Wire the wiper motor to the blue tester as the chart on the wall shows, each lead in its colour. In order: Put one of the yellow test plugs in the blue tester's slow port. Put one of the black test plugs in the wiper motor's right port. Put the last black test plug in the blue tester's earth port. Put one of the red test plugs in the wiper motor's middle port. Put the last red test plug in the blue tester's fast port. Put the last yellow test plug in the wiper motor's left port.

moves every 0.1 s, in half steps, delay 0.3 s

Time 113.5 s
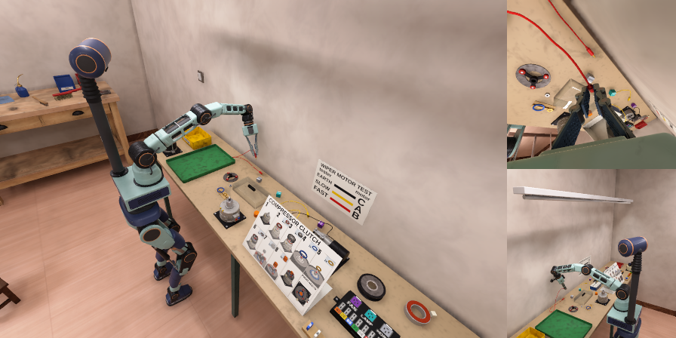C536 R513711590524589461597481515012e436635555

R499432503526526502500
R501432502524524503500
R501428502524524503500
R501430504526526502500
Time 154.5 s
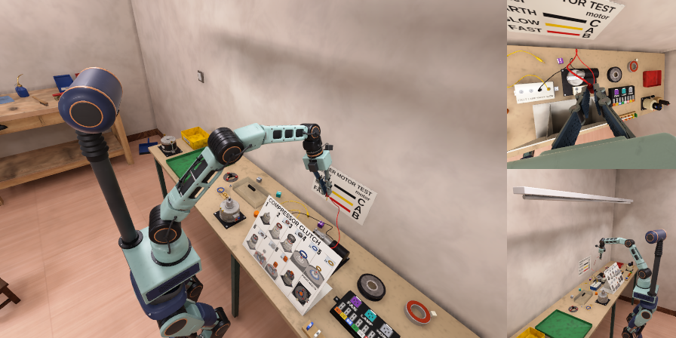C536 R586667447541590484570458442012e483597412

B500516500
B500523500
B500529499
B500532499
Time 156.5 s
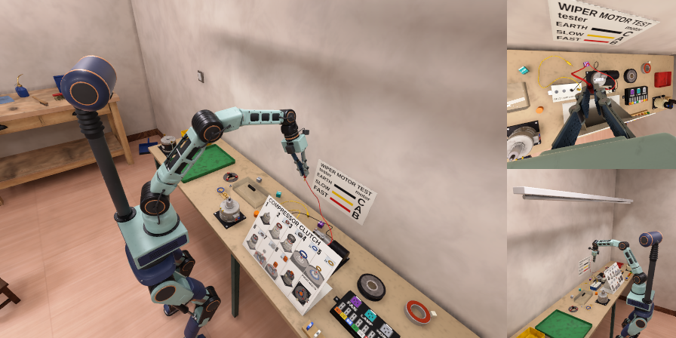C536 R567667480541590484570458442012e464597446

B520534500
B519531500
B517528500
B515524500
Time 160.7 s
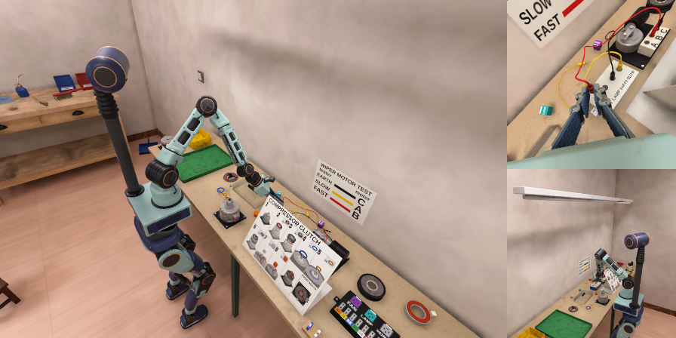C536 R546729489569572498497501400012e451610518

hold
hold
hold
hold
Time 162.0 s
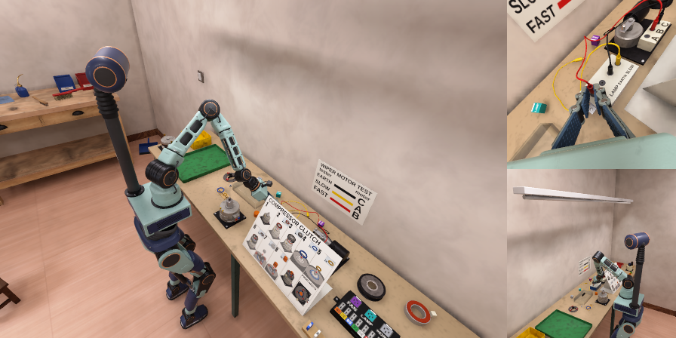C536 R544735488570571498497500400012e453616522

hold
hold
hold
R500512500
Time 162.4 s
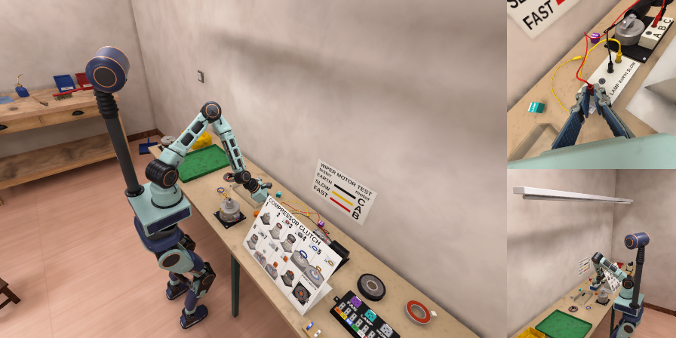C536 R545738488570571498497500400012e454619524

R500520500
R497524499
R497526499e507526514
R500532500e509530513
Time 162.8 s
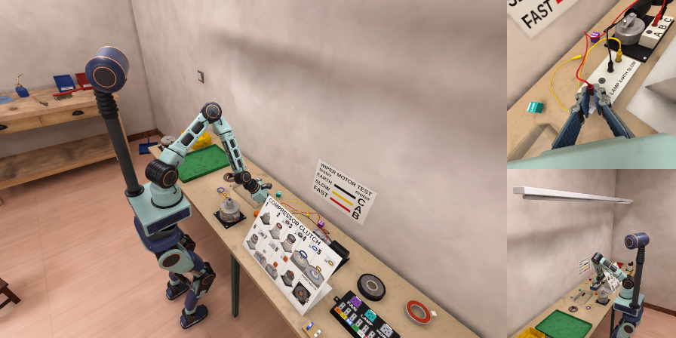C536 R545739488570571498497500400012e454620524

R497534499e512524507
R497536499e513518501
Re514512495
hold
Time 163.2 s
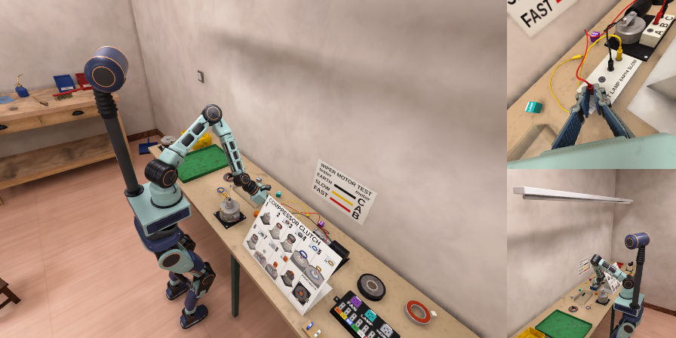C536 R545741488572569498497501400012e455624527

hold
R499524498
R499514498
R499504498
R499498498
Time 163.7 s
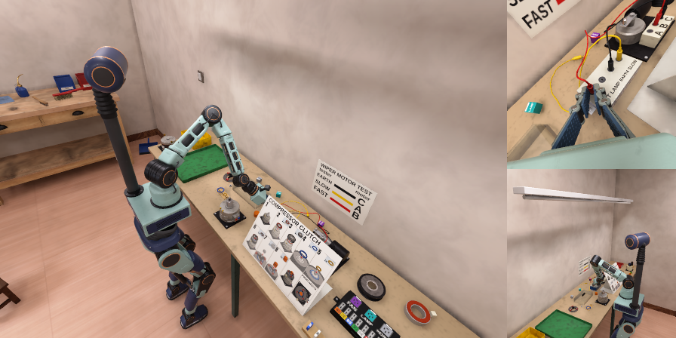C536 R545741488573568498497501400012e455625528

R499496498
hold
hold
R497496499500500500511
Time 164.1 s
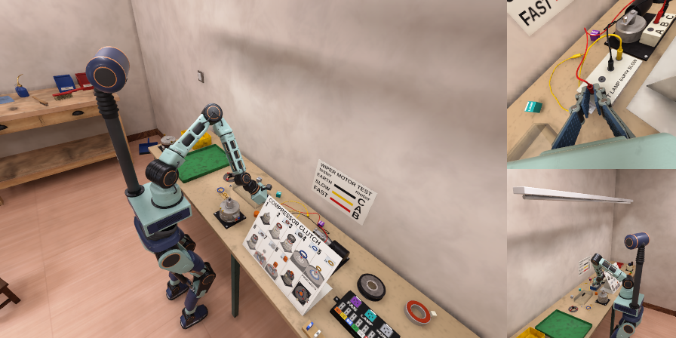C536 R545741488570571498497500400012e455622525

hold
hold
hold
R494494499
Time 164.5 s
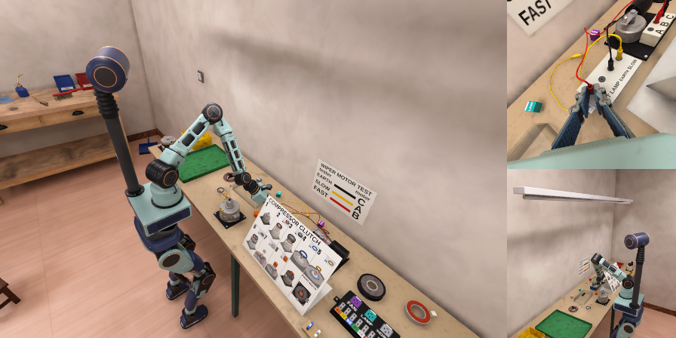C536 R544740488570571498497500400017e455621525

R483482500
R472470502500500500507
R468466503
R462460502
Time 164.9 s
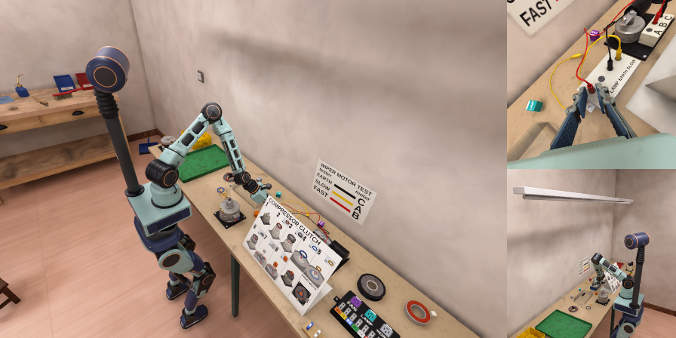C536 R543739488570571498497500400023e454620525

R452450501
R450450501
R460460501
R477476501
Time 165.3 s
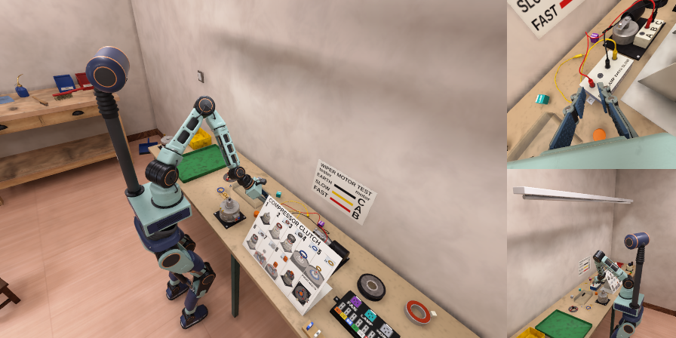C536 R535731488570571498497500400030e447612523

R491490501e485496506
Re492504510
R500502500
hold
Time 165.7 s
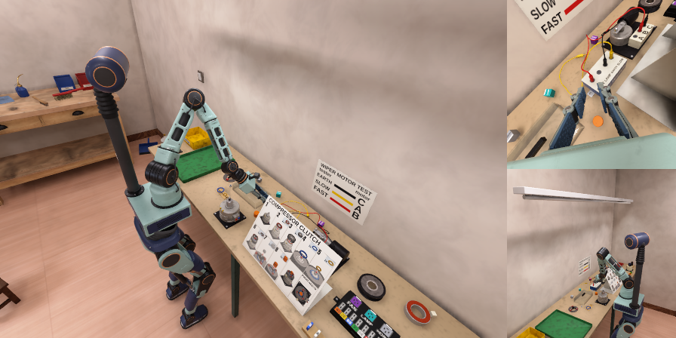C536 R528723489570571498497500400030e437602519

R502498503496498501512
R507494510489492505500
R511492519482486510500
R511490524479480512500
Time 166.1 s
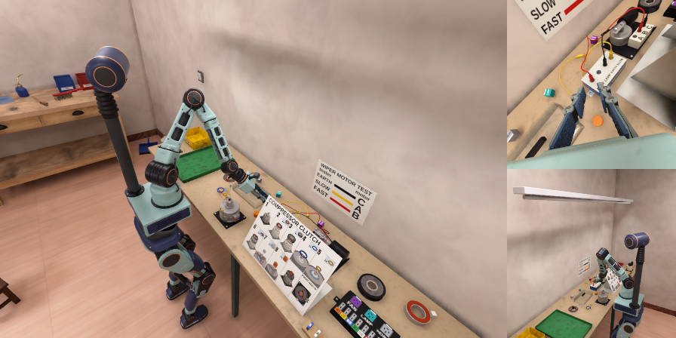C536 R528723488570571498497500400030e436603520

R514488527475478513500
R516488523473478514500
R517488525474476515500
R517490522474476515500
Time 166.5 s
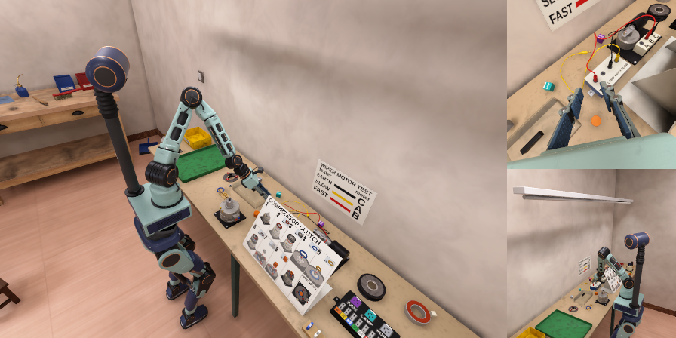C536 R530721493565576496510486401042e434600518

R519492521474476515500
R522494521474478515500
R525496519476478514500
R524498517476476514500
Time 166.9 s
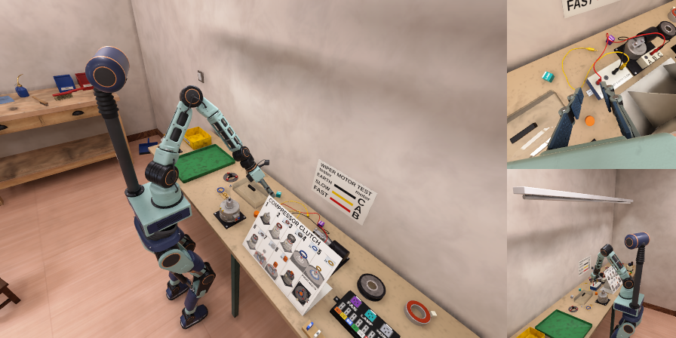C536 R533719497558581491527470408042e436595510

R525498519476476514500
R527502518476476514500
R528504517476476514500
R527504515474476515500
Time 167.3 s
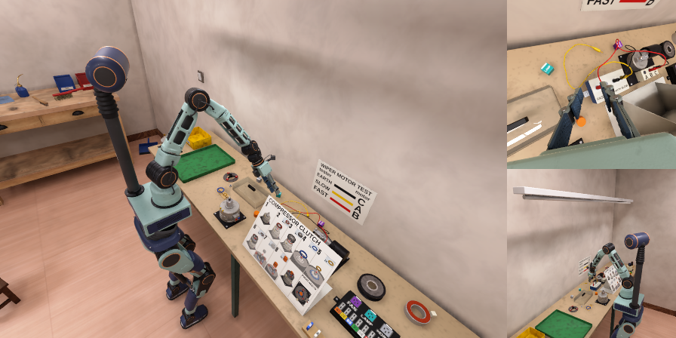C536 R539717502551585483548456424042e445594500

R527504515475476513500
R527506515475476513500
R529508514475476513500
R531510513475476513500
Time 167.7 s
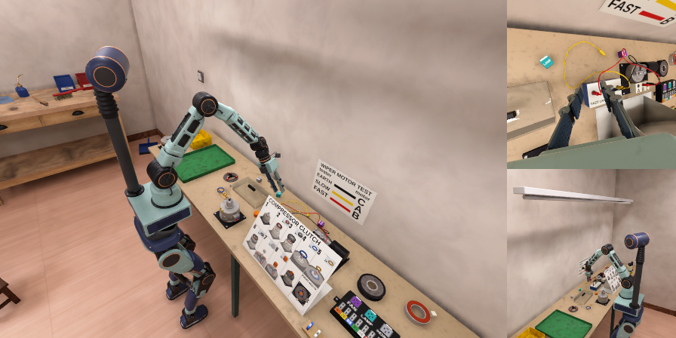C536 R545717505545586476564450441042e453598499

R530512511475476513500
R530514511475476513500
R530516511474476511500
R530516511474476511500
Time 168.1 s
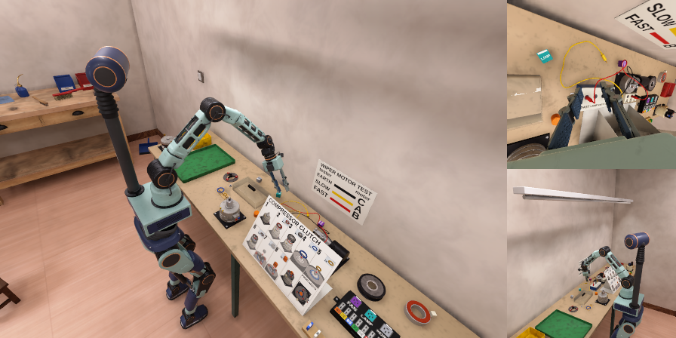C536 R552719508541585466579449467042e460605502

R530518511474474511500
R528518510474474511500
R528520510474476511500
R530522509472476509500
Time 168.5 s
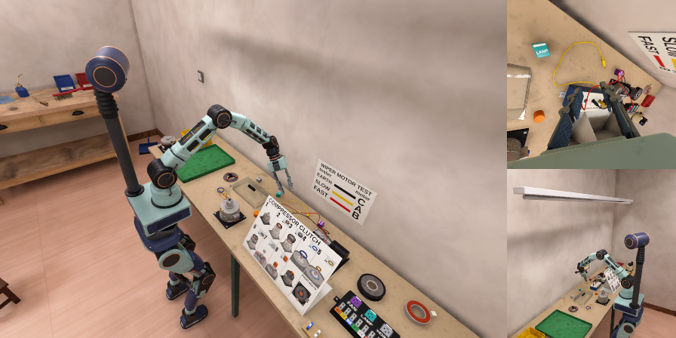C536 R559722511540581457588453493042e467615506

R531524506472476509500
R529524504472476509500
R528524502472476509500
R528526502472476509500
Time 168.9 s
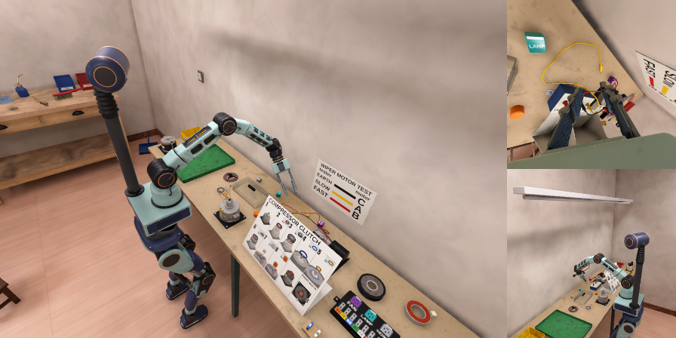C536 R565727513542574448591462519042e472626511

R528528502472476509500
R529530500472476509500
R529530500472476509500
R528530498472476509500
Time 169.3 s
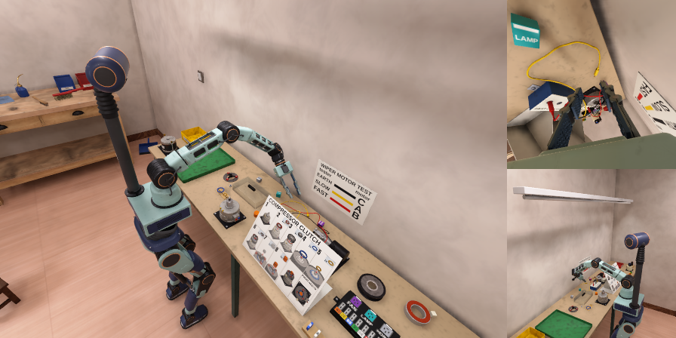C536 R572733513546566441588476541042e475639515

R523528499476478507500
R519520499482484505500
R513512501488490503500
hold
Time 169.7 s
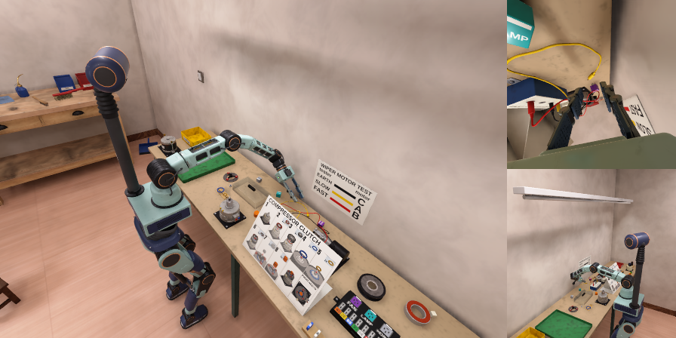C536 R577738513551558436581492558042e478653518

hold
hold
R500500500
R502502496
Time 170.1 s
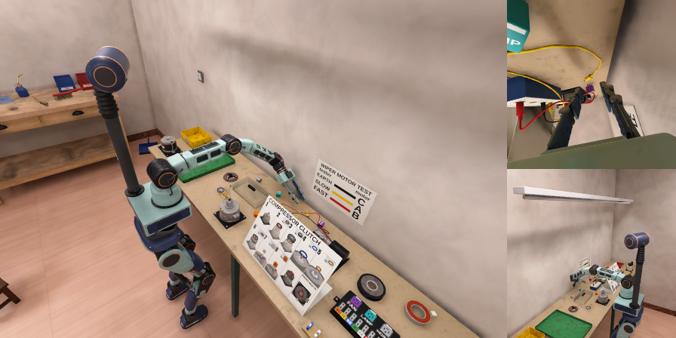C536 R580741513554553435577500564042e478659519

R512508482
R524516464501502502500
R534522450502504503500
R538526445504504502500
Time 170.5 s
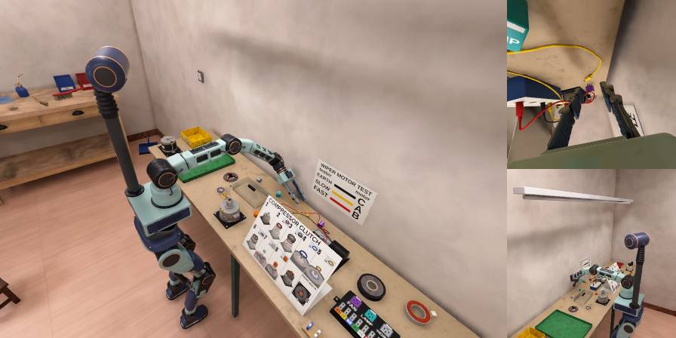C536 R580742512555553435577500564042e478659519

R532526454504502502500
R524528464
R516528481
R509528489
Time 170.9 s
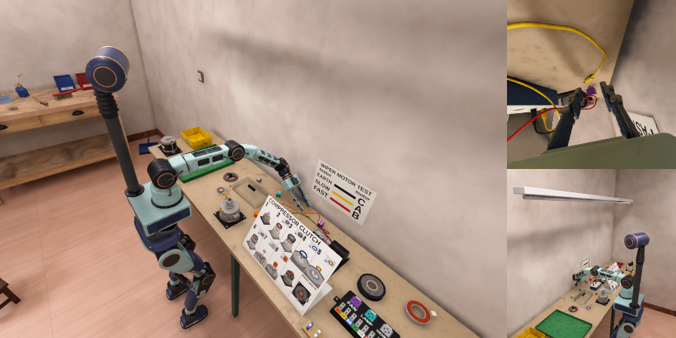C536 R587747502552555435578500562042e482664513

R504522495
R502518499
R500510500
hold
